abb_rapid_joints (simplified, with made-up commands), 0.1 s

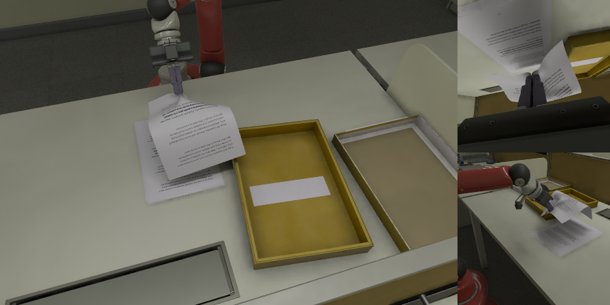R joints 67 -7 -12 89 23 61 -37, 221 -439 152, 47 -49 -73, 72 69 0, 2. Torso joints 165. Camera 682 -983 762, -30 54 -79, 88 48 0
MoveAbsJ [66.7,-6.7,-11.8,89.0,23.1,61.5,-37.0], v10, fine, tool0;
g_MoveTo 1.7;
Set_torso [165.4];

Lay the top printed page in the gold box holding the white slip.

MoveAbsJ [63.6,-6.4,-5.9,88.9,16.4,57.5,-25.1], v300, fine, tool0;
g_MoveTo 0.0;
